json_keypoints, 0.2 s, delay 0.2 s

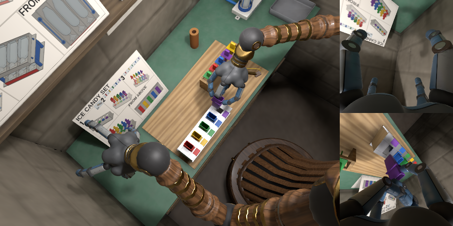R 508 108 218, -10 53 -84, -18 82 54, 0, tips 0 34 114, 30 -1 180, 0 -7 140, -31 1 180. L 565 575 423, 59 40 -71, -80 12 -59, 195, tips 0 110 179, 110 0 179, 0 -110 179, -110 0 179. Base. Camera 271 431 1211, 31 -11 -94, -63 -77 -11
{"right": {"points": [520.0, 43.9, 318.5, 509.8, 99.6, 212.3, 506.2, 116.0, 223.1], "thumb": [0.0, 34.0, 114.3], "index": [29.7, -1.2, 180.1], "middle": [-0.3, -6.6, 140.1], "ring": [-30.5, 0.7, 180.3]}, "left": {"points": [494.6, 527.8, 507.5, 479.5, 588.2, 358.7, 650.8, 562.2, 486.7], "thumb": [0.0, 109.8, 178.8], "index": [109.8, 0.0, 178.8], "middle": [0.0, -109.8, 178.8], "ring": [-109.8, 0.0, 178.8]}, "base": [0.0, 0.0, 0.000]}

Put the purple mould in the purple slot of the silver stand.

{"right": {"points": [510.8, 36.2, 297.7, 498.5, 95.3, 193.5, 495.3, 111.4, 204.9], "thumb": [0.0, 33.3, 117.0], "index": [27.8, -1.2, 179.3], "middle": [-0.2, -7.9, 137.8], "ring": [-28.5, 0.9, 179.5]}, "left": {"points": [495.4, 528.1, 507.1, 480.0, 588.5, 358.4, 651.5, 562.6, 486.2]}, "base": [-0.1, 0.0, 0.000]}
